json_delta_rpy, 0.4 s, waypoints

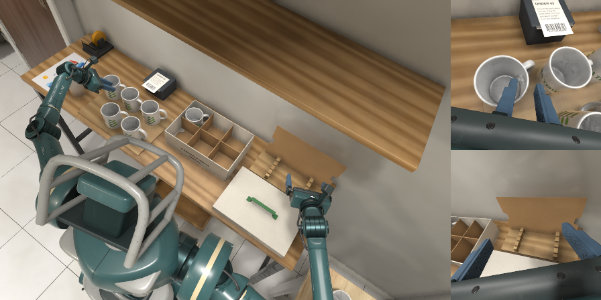R 456 -376 298, 85 22 -47, 25 -97 0, 110. L 575 559 107, 57 -35 -74, -53 -85 0, 28. Base. Camera -58 -225 1149, 49 14 -86, 45 -89 11

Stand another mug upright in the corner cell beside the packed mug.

{"right": {"position": {"x": -0.2, "y": 0.1, "z": -0.2}}, "left": {"position": {"x": 14.6, "y": -9.5, "z": -19.3}, "rotation": {"roll": 0.1, "pitch": -0.1, "yaw": 0.1}}, "base": {"forward": 0.1, "left": 0.4, "turn_left": 0.0}}
